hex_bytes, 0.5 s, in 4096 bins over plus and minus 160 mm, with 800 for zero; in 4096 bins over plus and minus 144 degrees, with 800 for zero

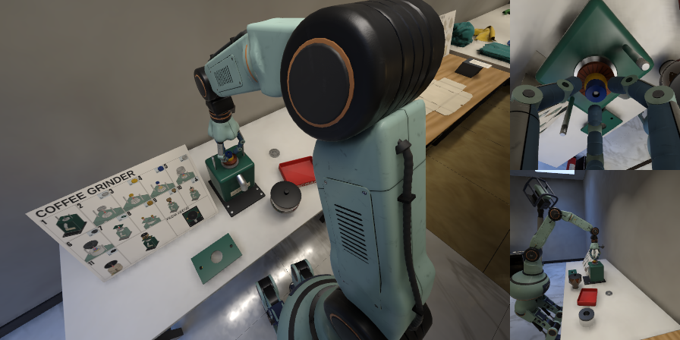R -93 479 433, 1 100 0, 74 0 -67, 34, tips 0 -26 147, 22 13 146, -22 13 146. Base. Head -22 53. Camera 1452, 0 80 60, 100 0 0

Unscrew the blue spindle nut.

7FF800824800800800D2380084E8007C97D87FF8377E37FF800800800800800
